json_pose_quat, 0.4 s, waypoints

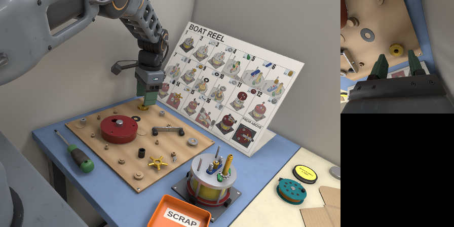R 620 226 41, 0 0 -100, 37 93 0, 49. Base. Camera 58 -277 455, 70 49 -52, 64 -75 15
{"arm": {"position": [0.620, 0.226, 0.041], "rotation": [0.001, -0.187, -0.982, -0.001], "gripper": 0.049}, "base": [0.000, 0.000, 0.000]}

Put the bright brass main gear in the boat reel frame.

{"arm": {"position": [0.620, 0.224, 0.016], "rotation": [0.001, -0.192, -0.981, -0.001]}}
